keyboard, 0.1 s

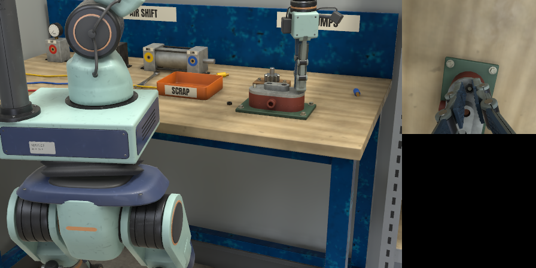R 244 405 1394, 0 100 1, 1 1 -100, 15. Camera 487, -1 36 93, 100 2 0

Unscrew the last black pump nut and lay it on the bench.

> z12
